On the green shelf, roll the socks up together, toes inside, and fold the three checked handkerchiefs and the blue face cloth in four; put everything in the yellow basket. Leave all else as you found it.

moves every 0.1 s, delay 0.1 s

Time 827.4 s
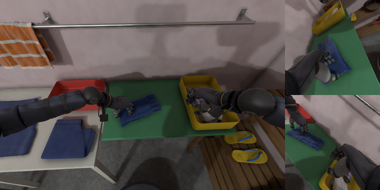C550 R555609328487599509461486591033t515523624i521571625m504571625r488572622l472574610e638565256 L479643338502600502409502458041t515481624i521425626m504425625r488425621l473423609e390582286 E500550

Lt501481496i500511498m500505499r500505500l500504500
L501503500500500499500t501483496i500510498m500505499l500502500
L501503500501500498500t501487497i500509498m500505499r500503500l500503500
L501502500501500498500t501492498i500507499m500505500r500504500l500505500
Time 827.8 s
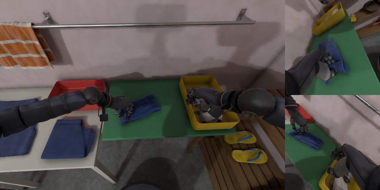C550 R555609328487599509461486591033t515523624i521571625m504571625r488572622l472574610e638565256 L479643339504600501409504459016t516463620i521435624m504430624r488431621l473428609e390583286 E500550

L501502500501500498500i500506499m500504500r500504500l500505500
L501502500501500498500t500495499i500506499m500504500r500504500l500504500
L500503500501500497500t500494499i500506499m500504500r500504500l500503500
L501503500l500503500
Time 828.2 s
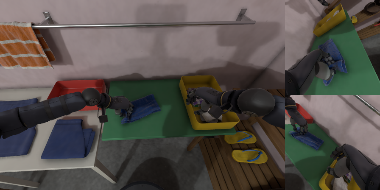C550 R555609328487599509461486591033t515523624i521571625m504571625r488572622l472574610e638565256 L480643339507600503409508459009t516460620i521438624m504434624r488436621l473434609e390583285 E500550

L501502500500500498500t500493498i499507499m500504500r500503500l500503500
L501503500501500497500t500492497i499508498r500503500l500503500
L501503500502500496500m501504499
L501502500501500496500t501491497i500508498r500502500l500502500
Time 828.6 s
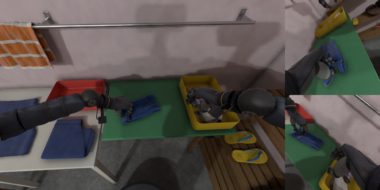C550 R555609328487599509461486591033t515523624i521571625m504571625r488572622l472574610e638565256 L481643339511599505410513459007t516460621i520439624m504437624r488439621l473438609e389584284 E500550

L501503500501500497500r500502500
L501503500501500497500i500509497m500503499
L501503500501500498500t500491497m500504499l500501500
L501503500501500498500i500510497r500501500
